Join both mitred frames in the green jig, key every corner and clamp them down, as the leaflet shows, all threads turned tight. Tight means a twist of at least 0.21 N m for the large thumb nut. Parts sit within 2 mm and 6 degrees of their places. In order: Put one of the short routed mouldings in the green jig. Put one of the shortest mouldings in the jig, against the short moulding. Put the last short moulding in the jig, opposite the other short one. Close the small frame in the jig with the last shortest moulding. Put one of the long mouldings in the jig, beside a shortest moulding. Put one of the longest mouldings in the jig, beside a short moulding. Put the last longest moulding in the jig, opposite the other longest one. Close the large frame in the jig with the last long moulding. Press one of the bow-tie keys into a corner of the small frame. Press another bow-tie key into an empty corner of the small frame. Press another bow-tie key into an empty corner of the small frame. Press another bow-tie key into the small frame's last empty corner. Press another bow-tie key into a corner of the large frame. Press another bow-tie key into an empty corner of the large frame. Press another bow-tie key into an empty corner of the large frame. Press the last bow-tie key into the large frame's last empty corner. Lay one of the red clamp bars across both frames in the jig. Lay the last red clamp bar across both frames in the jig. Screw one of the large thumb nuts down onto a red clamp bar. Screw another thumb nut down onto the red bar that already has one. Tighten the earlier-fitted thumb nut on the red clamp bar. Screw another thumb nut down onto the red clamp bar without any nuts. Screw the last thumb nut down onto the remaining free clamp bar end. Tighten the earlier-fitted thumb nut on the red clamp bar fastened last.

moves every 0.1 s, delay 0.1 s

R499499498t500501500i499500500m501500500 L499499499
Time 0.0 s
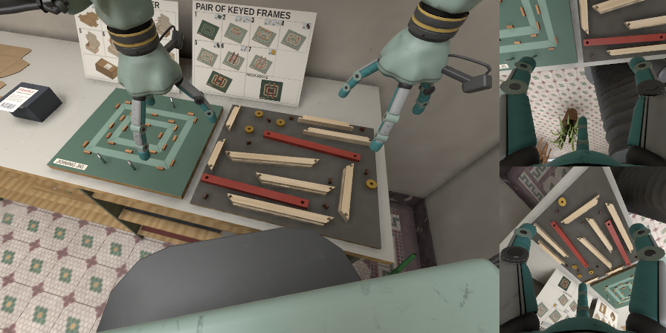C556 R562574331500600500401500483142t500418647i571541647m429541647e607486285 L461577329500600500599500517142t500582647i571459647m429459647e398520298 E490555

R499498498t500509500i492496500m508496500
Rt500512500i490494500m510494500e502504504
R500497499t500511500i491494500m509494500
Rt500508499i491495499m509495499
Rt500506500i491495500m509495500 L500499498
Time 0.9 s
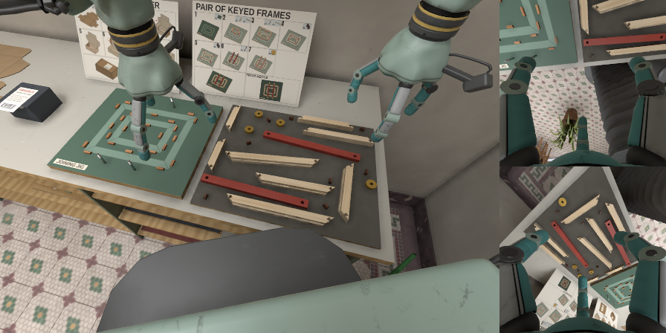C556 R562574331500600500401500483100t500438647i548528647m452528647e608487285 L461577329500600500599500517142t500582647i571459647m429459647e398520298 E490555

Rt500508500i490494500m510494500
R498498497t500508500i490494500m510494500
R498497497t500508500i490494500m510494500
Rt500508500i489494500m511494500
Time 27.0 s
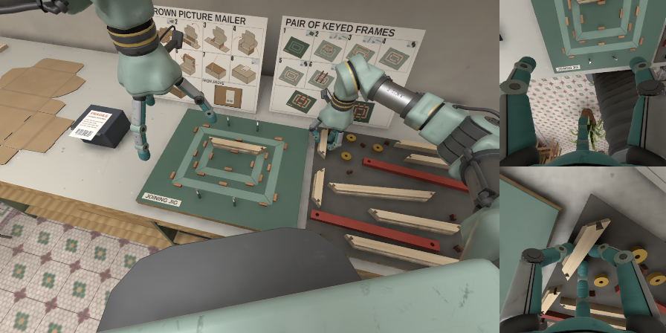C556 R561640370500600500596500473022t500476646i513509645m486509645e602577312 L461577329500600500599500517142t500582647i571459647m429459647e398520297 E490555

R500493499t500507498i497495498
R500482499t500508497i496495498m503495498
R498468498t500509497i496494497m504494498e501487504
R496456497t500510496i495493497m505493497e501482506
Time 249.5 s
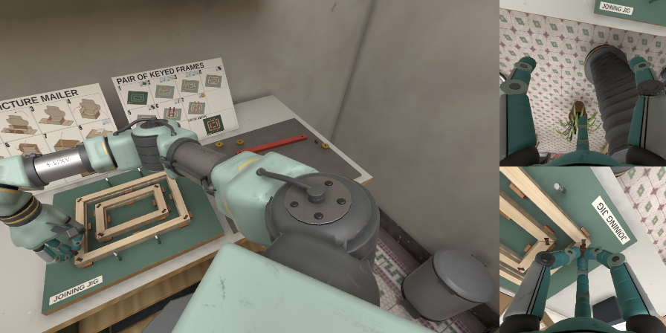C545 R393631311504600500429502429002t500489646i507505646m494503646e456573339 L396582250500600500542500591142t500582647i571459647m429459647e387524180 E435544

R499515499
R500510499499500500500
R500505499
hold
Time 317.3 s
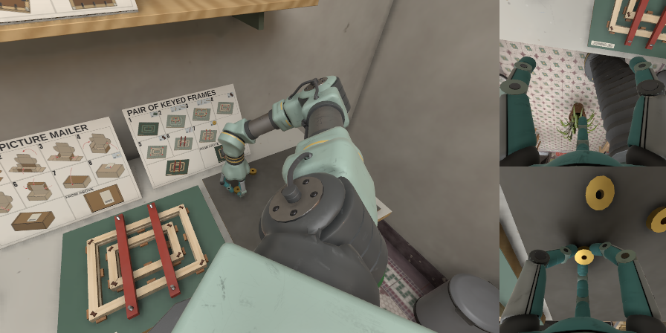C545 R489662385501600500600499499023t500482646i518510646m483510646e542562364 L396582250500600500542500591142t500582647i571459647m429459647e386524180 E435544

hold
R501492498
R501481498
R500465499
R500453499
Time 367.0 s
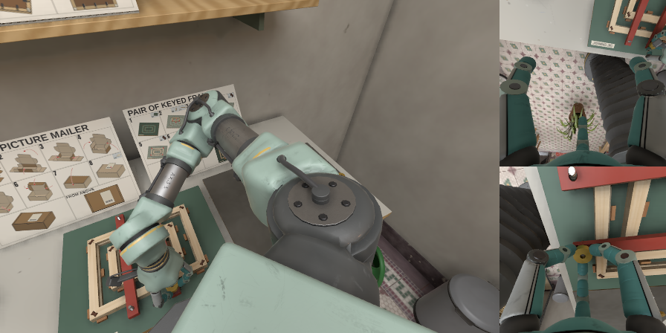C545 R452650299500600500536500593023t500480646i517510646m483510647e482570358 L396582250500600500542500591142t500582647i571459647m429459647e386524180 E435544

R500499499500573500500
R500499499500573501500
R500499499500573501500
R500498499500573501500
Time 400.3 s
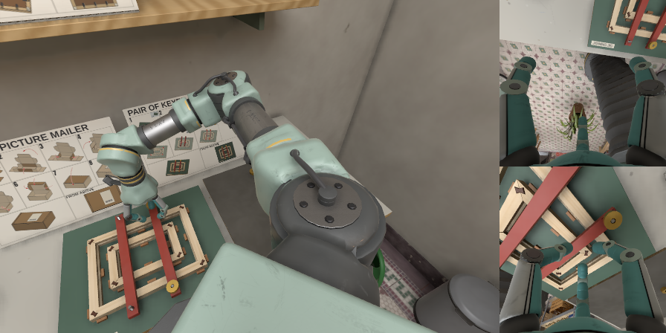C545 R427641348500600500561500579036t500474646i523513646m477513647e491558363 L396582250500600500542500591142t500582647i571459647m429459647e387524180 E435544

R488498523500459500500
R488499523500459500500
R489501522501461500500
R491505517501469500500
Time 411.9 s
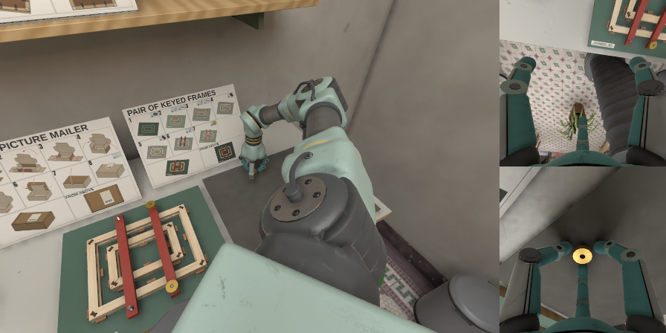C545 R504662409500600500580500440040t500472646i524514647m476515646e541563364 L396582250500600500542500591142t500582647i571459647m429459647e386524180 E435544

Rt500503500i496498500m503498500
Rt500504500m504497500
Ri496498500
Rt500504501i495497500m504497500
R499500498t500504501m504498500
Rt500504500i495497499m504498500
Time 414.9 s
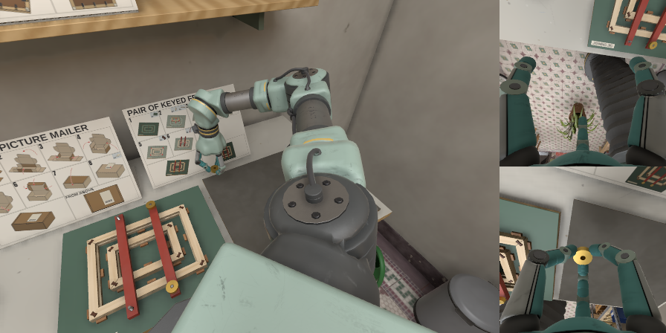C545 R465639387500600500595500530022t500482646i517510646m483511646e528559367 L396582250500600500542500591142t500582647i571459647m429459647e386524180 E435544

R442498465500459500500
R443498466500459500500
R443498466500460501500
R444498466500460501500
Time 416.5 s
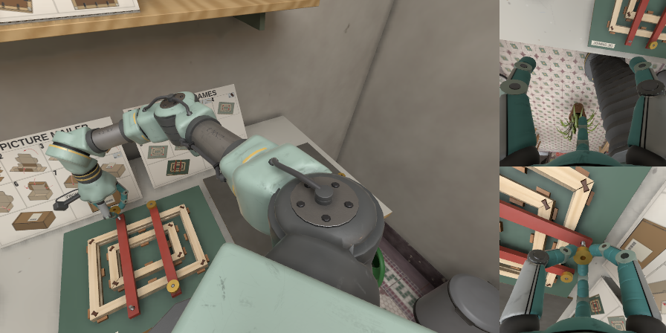C545 R399644349500600500462500593022t500482646i517510646m483510646e467565350 L396582250500600500542500591142t500582647i571459647m429459647e387524180 E435544

Rt499515493i482492491
hold
hold
R501498498
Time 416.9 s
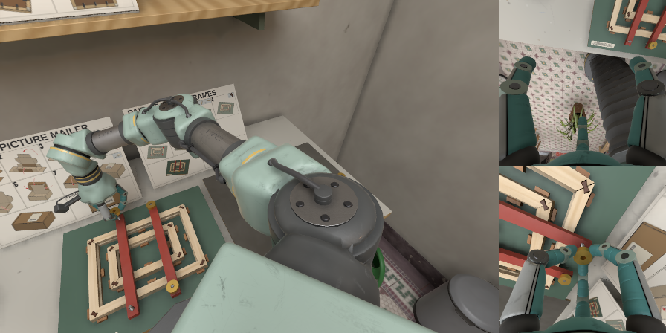C545 R398645349500600500461500592022t500482646i517510646m483510646e466565350 L396582250500600500542500591142t500582647i571459647m429459647e387524180 E435544

hold
hold
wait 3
R501502499501500499500
R501505499501500497500
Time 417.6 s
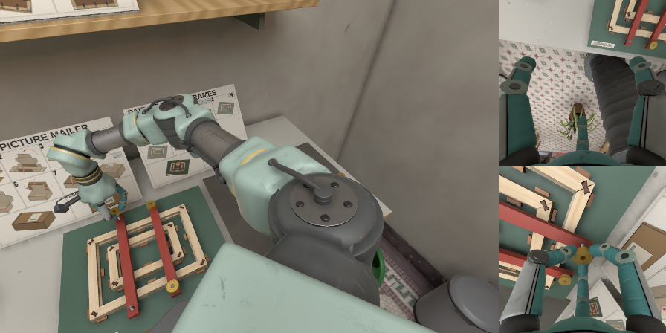C545 R398645349500600500461500592022t500482646i516510646m483510646e466565350 L396582250500600500542500591142t500582647i571459647m429459647e387524180 E435544

R502506498
R502505498
R502503498
R501502499
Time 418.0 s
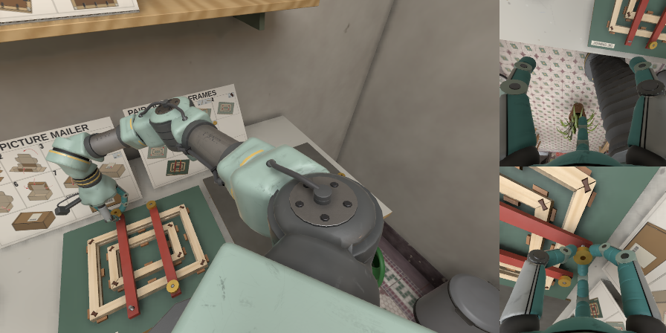C545 R398647349503600501461500592022t500482646i516510646m483510646e465566348 L396582250500600500542500591142t500582647i571459647m429459647e387524180 E435544

R501501499
R501501499
hold
Rt499515493i483491491
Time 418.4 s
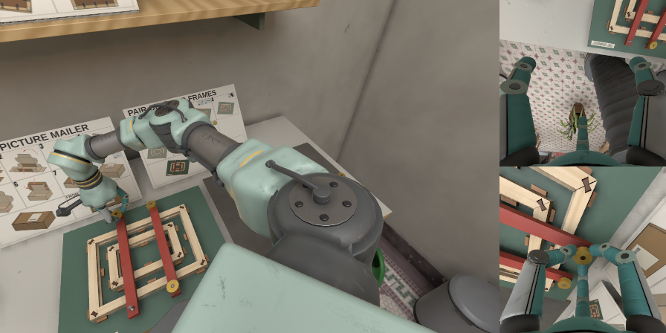C545 R398648349503600501461500592022t500482646i516510646m483510646e464567348 L396582250500600500542500591142t500582647i571459647m429459647e387524180 E435544

Rt499515493
Rt499515493
Rt499515493
Rt499515493i484491491
Rt499515493
Rt499515493m522486486
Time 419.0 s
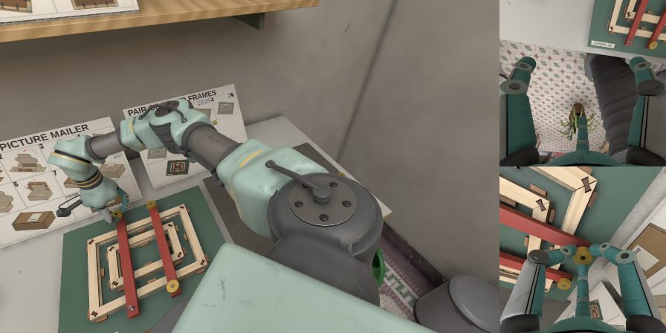C545 R398648349503600501461500592022t500482646i517510646m483510646e464567348 L396582250500600500542500591142t500582647i571459647m429459647e387524180 E435544

Rt499515493i484492492
Rt499515493
Rt499515493m521486487
Rt499515493
R501500498t499515493
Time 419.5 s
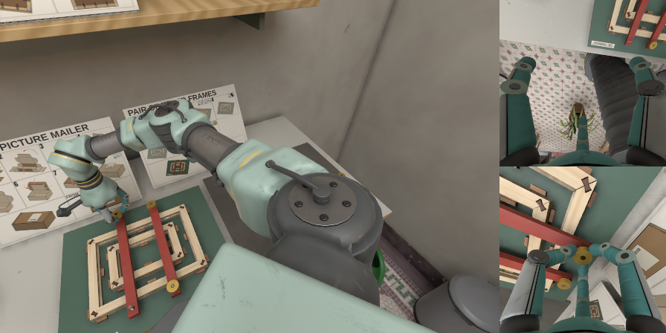C545 R398648349503600501461500592022t500482646i517510646m483510646e465567348 L396582250500600500542500591142t500582647i571459647m429459647e387524180 E435544

R501502498t499515493
R501503498500501500500t499515493
R501502499500502500500t499515493
R501501499501515500500t499515493
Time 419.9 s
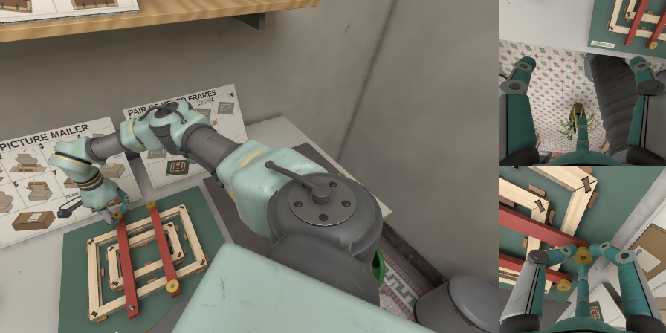C545 R398650349503600501462501593022t500482646i517510646m483510646e464568347 L396582250500600500542500591142t500582647i571459647m429459647e387524180 E435544

R501500499501538501500t498515493
R500498499502559501500t498515493
R500498500502570501500t498515493m521486486
R500498500502574501500t498515493
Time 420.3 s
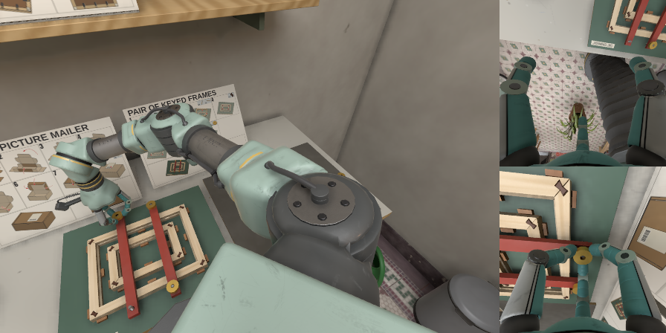C545 R398650349502600501517499599023t500482646i517510646m483510646e464569347 L396582250500600500542500591142t500582647i571459647m429459647e387524180 E435544

R500498500502575501500t498515493
R501498501502575501500t498515493
R501498501502575500500t498515493
R501498501502575500500t498515493
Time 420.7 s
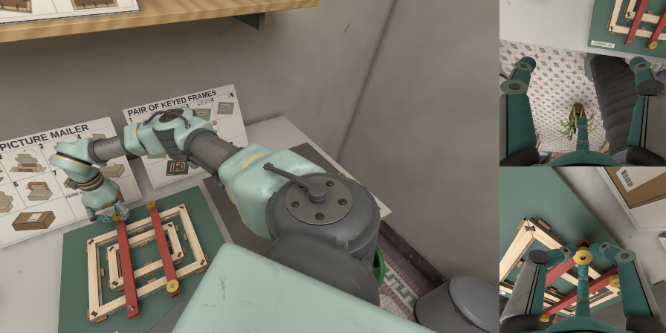C545 R398650349502600500586498550022t500482646i517510646m483511646e465572347 L396582250500600500542500591142t500582647i571459647m429459647e387524180 E435544

R501498501502575500500t498515493i484493492
R502499501503575501500t498515493
R503498501503575501500t498514493
R503498501503575501500t498514493
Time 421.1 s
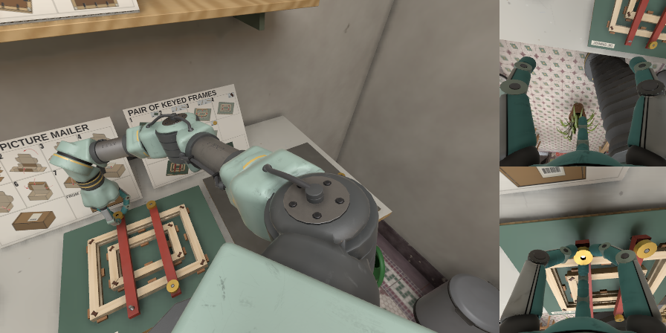C545 R398650350502600501594498465022t500482646i517510646m483511646e466574347 L396582250500600500542500591142t500582647i571459647m429459647e387524180 E435544

R503498501502575500500t498514493e500515494
R503499500502575500500t498514493
R503499500502575500500t498514493
R503498499502575501500t498514493
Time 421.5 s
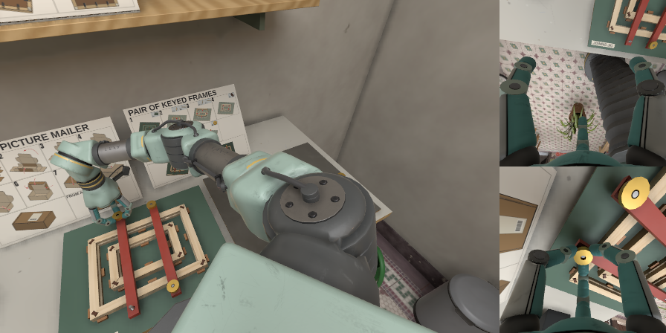C545 R399650350502600501533500406022t500482646i517510646m483511646e467579346 L396582250500600500542500591142t500582647i571459647m429459647e387524180 E435544

R503498499502575501500t498514493
R503498499502575501500t498514493
R503499498502575500500t498514493
R503498498502575500500t498514493
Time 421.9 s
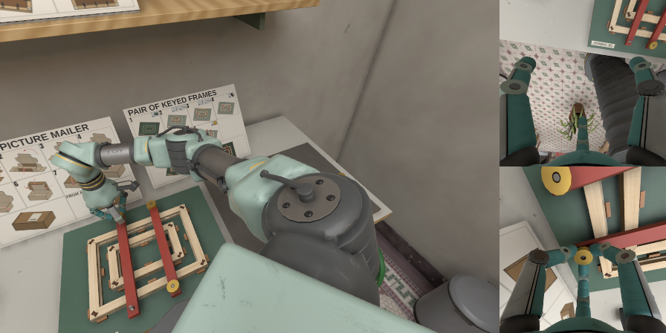C545 R399650349502600501448502414023t500482646i517510646m484511646e469583345 L396582250500600500542500591142t500582647i571459647m429459647e387524180 E435544

R502498498502575500500t498514493
R502498498502575500500t498514493
R502499498502575501500t498514493i484493492
R502498498501562501500t498514493
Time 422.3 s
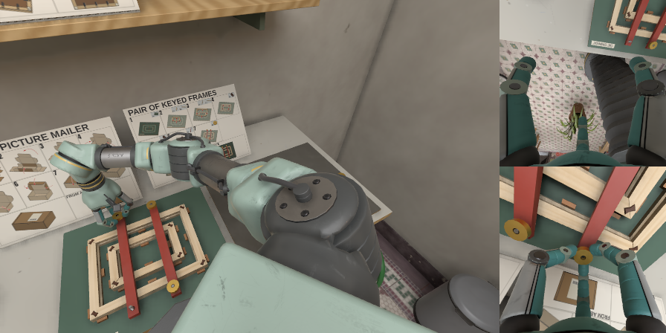C545 R399650349502600501401503485023t500482646i517510646m484511646e469587343 L396582250500600500542500591142t500582647i571459647m429459647e387524180 E435544

R502498498501539500500t498514493m520485487
Rt498514493
Rt498514493
Rt498514493
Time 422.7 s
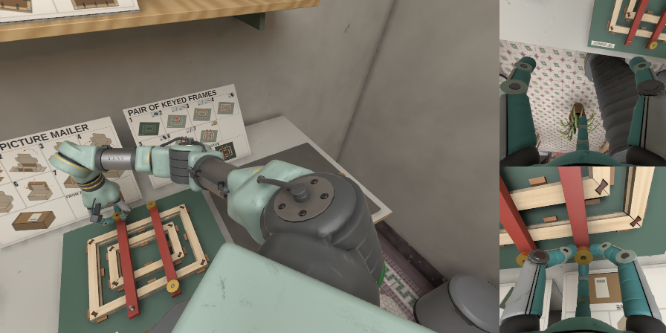C545 R399650349503600501402502520023t500482646i518510646m484511646e469588342 L396582250500600500542500591142t500582647i571459647m429459647e387524180 E435544

Rt498514493
Rt499511496i487495495m516488491
R501498498500498500500t500504499i496498499m506496498
R501498498500493500500t500499500i501500500m499500500
R501497499499472501500t500498500i502501500m498501500e497484506
R501497500499450502500t500497499i503501499m498501499e498475512
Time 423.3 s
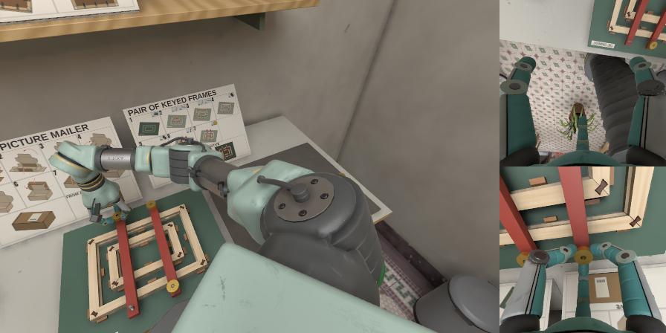C545 R399650349502600501401502515026t500481647i519511647m482512647e468587343 L396582250500600500542500591142t500582647i571459647m429459647e387524180 E435544

R500496501498433502500t500497499i503502499m498501499
R500497500499427501500t500498499i502501500
R501498499499425500500t500498500m499501500
R501498499499425500500t500498501
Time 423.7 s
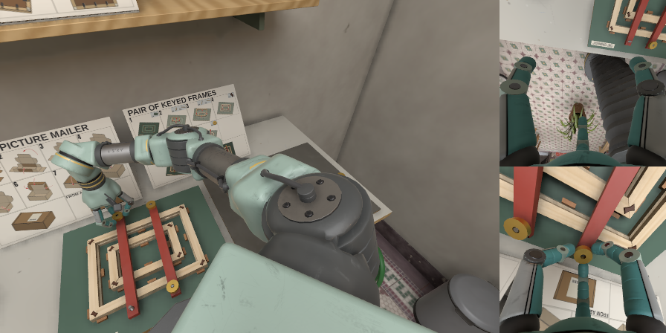C545 R398650349500600500417501444032t500477646i521512646m480513646e469579347 L396582250500600500542500591142t500582647i571459647m429459647e387524180 E435544

R501498499499424500500t500498501m499500501
R501498499500424500500
R501498499500424500500t500499500i501501500
R502498499500425500500
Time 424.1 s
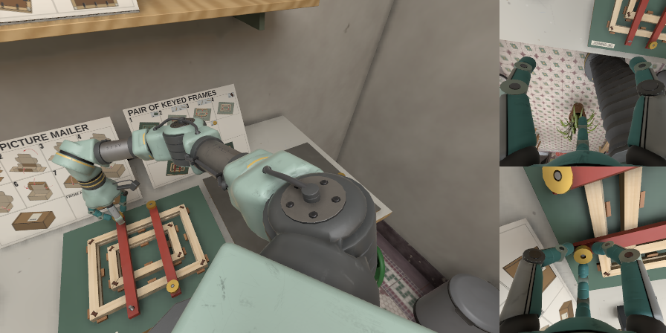C545 R398650349500600500492500400034t500475646i522512646m479513647e468575348 L396582250500600500542500591142t500582647i571459647m429459647e387524180 E435544

R501498499500425500500
R501498499500425500500
R501498498500424500500
R501498499500424500500m499500500
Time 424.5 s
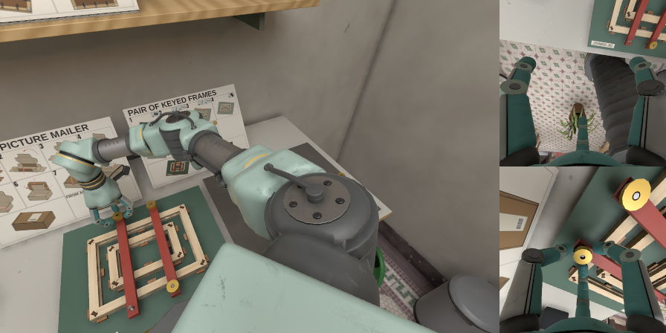C545 R398649349500600500572500431035t500475646i522513646m478513647e467572348 L396582250500600500542500591142t500582647i571459647m429459647e387524180 E435544

R502498499500424500500
R502498499500425500500
R502498499500425500500
R501498499499425500500
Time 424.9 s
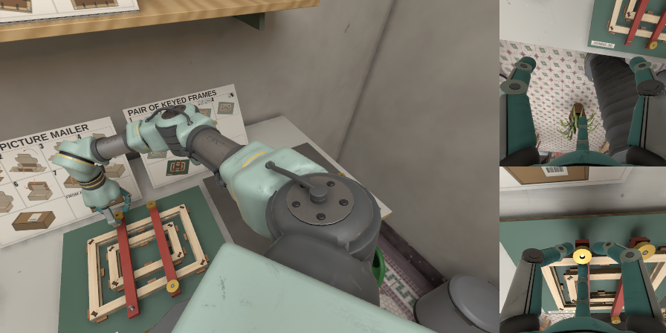C545 R399650349500600500599500512035t500475646i522513646m478513647e466569349 L396582250500600500542500591142t500582647i571459647m429459647e387524180 E435544

R501498499499424500500
R501499498500424500500
R501498498500424500500
R501498498500424500500
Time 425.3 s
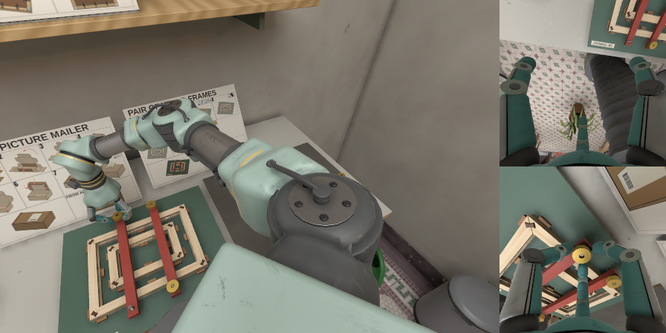C545 R399649349500600500553500585035t500475646i522513646m478513647e465566349 L396582250500600500542500591142t500582647i571459647m429459647e387524180 E435544

R501498499500424500500
R501498499500425500500
R501499499500425500500e495500496
R501498499500429500500
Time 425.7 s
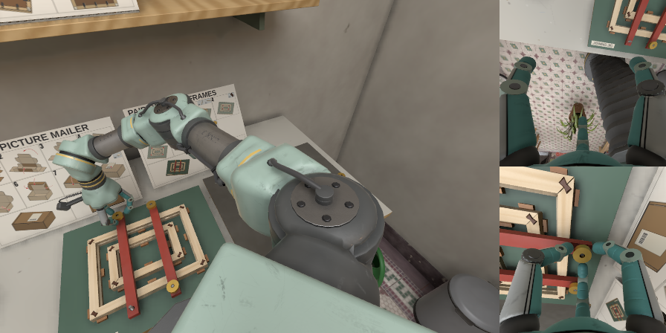C545 R398649349500600500467500595035t500475646i522513646m478513647e465564349 L396582250500600500542500591142t500582647i571459647m429459647e387524180 E435544

R501498499500449500500
R502498499500472500500
R501498498
hold
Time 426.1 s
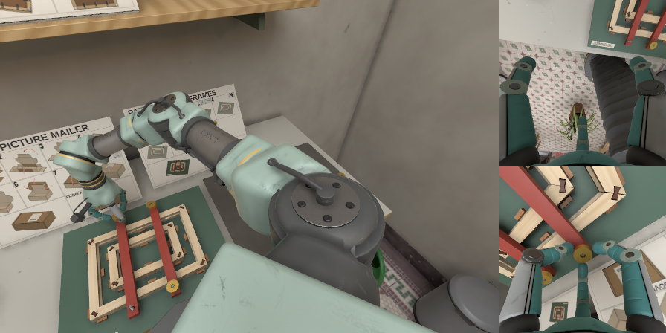C545 R399650349500600500422500563035t500475646i522513646m478513647e465564349 L396582250500600500542500591142t500582647i571459647m429459647e387524180 E435544

hold
hold
R501498498500501500500t500504500i496498500m505497500
R501499498500502500500
Rt500504500
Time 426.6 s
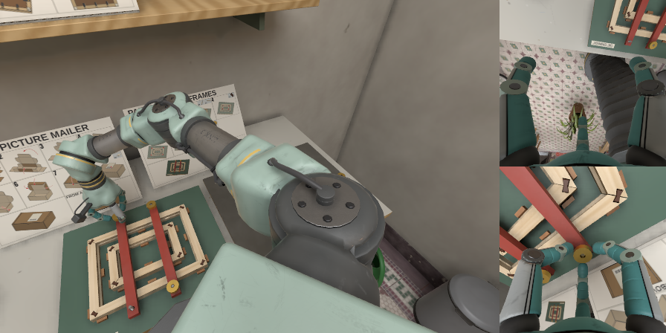C545 R398649349500600500422500562032t500477646i521512646m479512647e464564348 L396582250500600500542500591142t500582647i571459647m429459647e387524180 E435544

R501499498500502500500t500504500i496498500m505497499
R501498498500502500500t500499500i496498500m501499499
R501498498500506500500t500499500i496498500
R501498498500526500500t500504499i497498499m505497498
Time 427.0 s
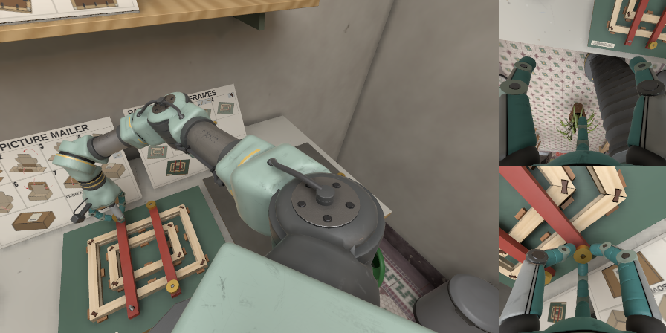C545 R398650349500600500424500564027t500478647i518511647m482511647e464564348 L396582250500600500542500591142t500582647i571459647m429459647e387524180 E435544

R501499499501549500500t500509497i493495496m510494496
R502499499501567500500t500508497i493496496
R502498499501574500500t500507497i491497495m510493495
R502498499500575500500t500508497i489497495m510491495
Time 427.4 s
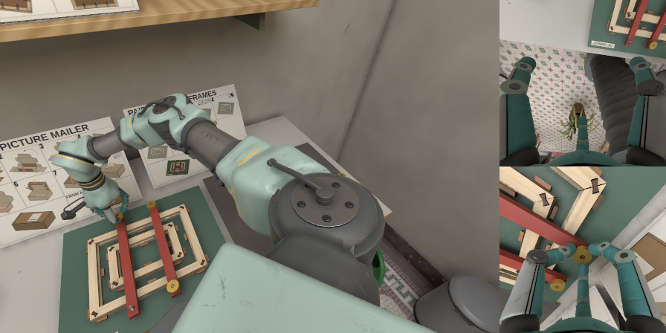C545 R398650349500600500469500595024t500480646i518508646m483511647e465565348 L396582250500600500542500591142t500582647i571459647m429459647e387524180 E435544

R501498499500575500500t500509497i487497495m511490494
R501498499500575500500t500510496i486496494m512489493
R502498498501576500500m513489493
R502498498501576500500
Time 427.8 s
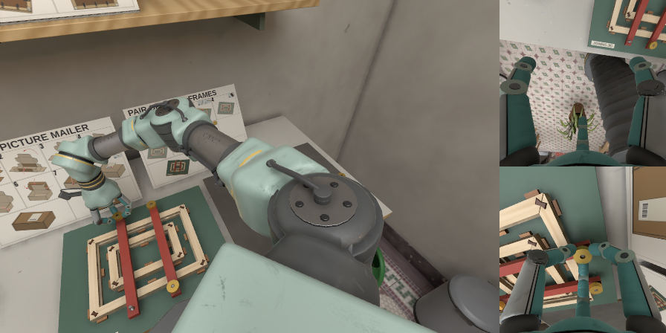C545 R398650349501600500554500584023t500481646i517509646m483511646e465567348 L396582250500600500542500591142t500582647i571459647m429459647e387524180 E435544

R502498498501576500500i486496494
R502498498501576500500e499513496
R502498498501576500500
R501498498501575501500
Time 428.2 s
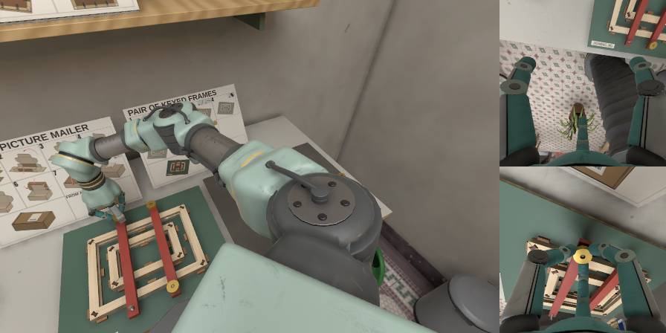C545 R398650349501600500599499511023t500480646i517509646m484511647e467570348 L396582250500600500542500591142t500582647i571459647m429459647e387524180 E435544

R501498498501575501500i485497493
R501498498500575500500
R501498498500576500500
R501498498500576500500
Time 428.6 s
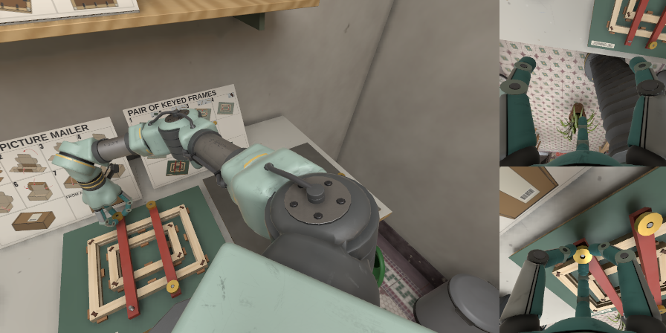C545 R398650349500600500572500430023t500480646i517509646m483511647e467574348 L396582250500600500542500591142t500582647i571459647m429459647e387524180 E435544

R501498498501576500500i486498493m513489492
R501498498501575500500
R500498498501575500500
R500498498500575500500
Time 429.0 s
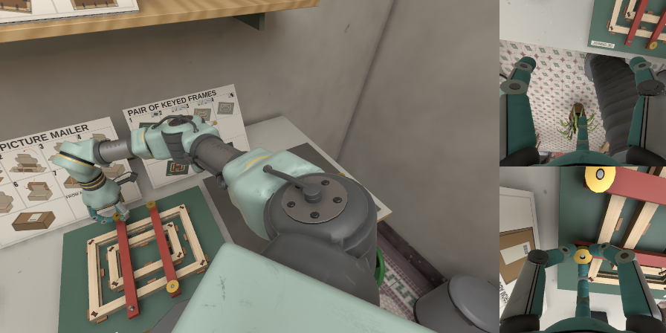C545 R399650349501600500491500400023t500480646i517509646m483511647e468577347 L396582250500600500542500591142t500582647i571459647m429459647e387524180 E435544

R500498498500576500500
R500498498500576500500
R500498498501576500500i486498494
R500498499501575500500
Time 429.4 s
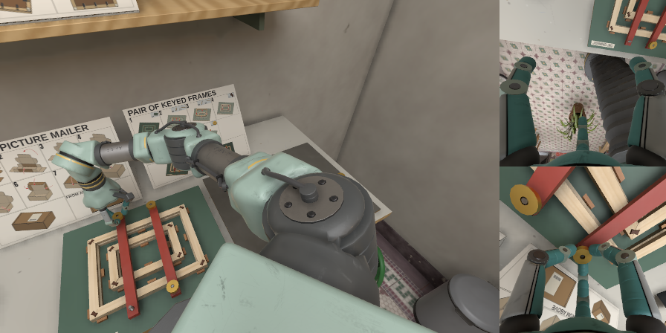C545 R398650349501600500417500444023t500480646i517509645m483510646e468580346 L396582250500600500542500591142t500582647i571459647m429459647e387524180 E435544

R501498499501571500500
R501498499500551501500
hold
R501498499500509500500t500509496i488500496m512491494
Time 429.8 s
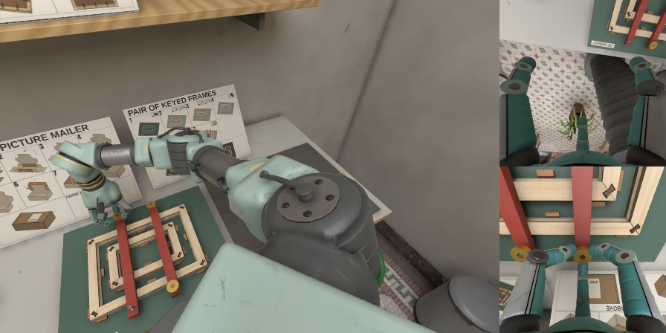C545 R398650349501600500401501515023t500480646i516510645m483510646e469583345 L396582250500600500542500591142t500582647i571459647m429459647e387524180 E435544

Rt500507497i491500497m510492495
hold
Rm511492494
hold
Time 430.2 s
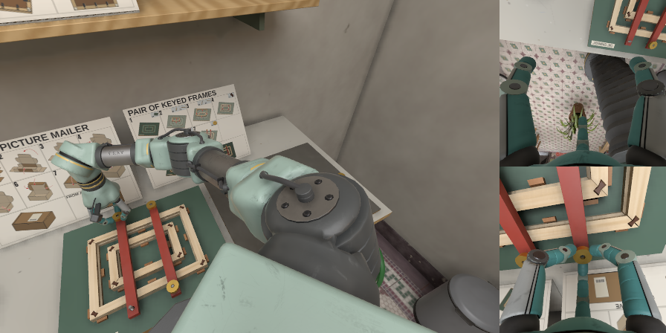C545 R398650349501600500402501519024t500480646i516510646m482511646e469583345 L396582250500600500542500591142t500582647i571459647m429459647e387524180 E435544

hold
R501498500
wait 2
R501498500500499501500t500504499i495500499m506496498
R501498500500494501500t500501500i499500500m500500501
R501498500500475500500t500499500i501501500m499501500
R501498500500453500500t500498499i502501499m498501499
R501498500500437500500t500497499i503502499m497502499
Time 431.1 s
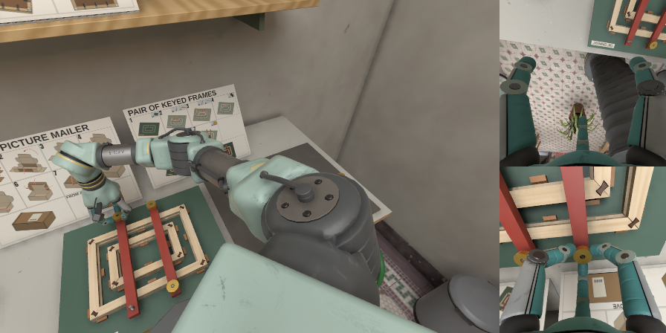C545 R398650349500600500400500504027t500478647i518511646m481511647e468582346 L396582250500600500542500591142t500582647i571459647m429459647e387524180 E435544

R501499499500431500500
R501498498500429500500t500498500i502501500
R502498498500429500500
R502498498500429500500t500499500e495492500
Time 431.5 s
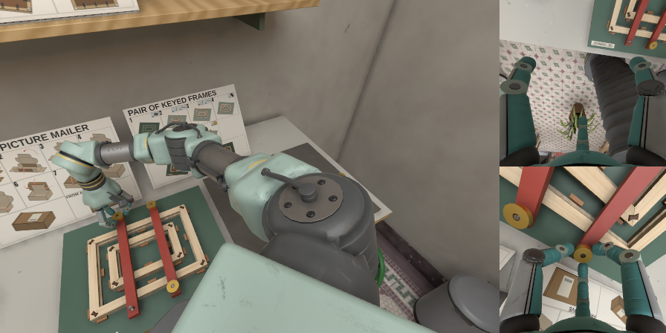C545 R398650349500600500428500431033t500476646i520513646m478513646e468578347 L396582250500600500542500591142t500582647i571459647m429459647e387524180 E435544

R502499499500429500500i501500501
R501499499500428500500
R501498499500428500500
R501498499500428500500i501500500
